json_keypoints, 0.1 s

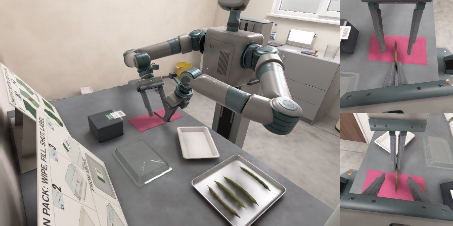R 554 49 51, 0 60 -80, 100 1 0, 80. L 548 106 41, 10 -43 -90, -97 -23 0, 9. Base. Camera 1045 778 567, -52 -68 -51, -81 59 4
{"right": {"points": [554.4, -23.4, 147.0, 504.2, 48.6, 51.2, 603.9, 49.1, 51.3]}, "left": {"points": [535.6, 157.1, 148.6, 533.8, 102.5, 40.8, 561.7, 109.1, 40.8]}, "base": [0.0, 0.0, 0.000]}

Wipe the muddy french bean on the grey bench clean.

{"right": {"points": [555.7, -21.7, 130.7, 505.5, 50.3, 34.8, 605.2, 50.8, 34.9]}, "left": {"points": [540.3, 144.8, 136.7, 535.6, 93.0, 27.7, 563.0, 98.2, 27.6]}}
